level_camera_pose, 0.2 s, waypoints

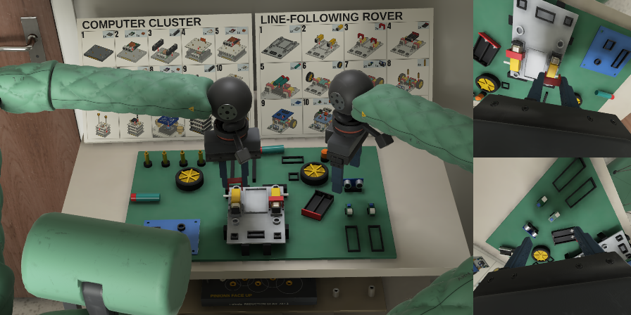R 182 1085 1252, 0 100 0, -49 0 -87, 84. L -52 1083 1242, 0 100 1, -100 0 -5, 30. Camera 1190, -3 64 77, 100 4 0
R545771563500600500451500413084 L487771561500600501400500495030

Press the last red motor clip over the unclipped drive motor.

L487777557500600500400500502000
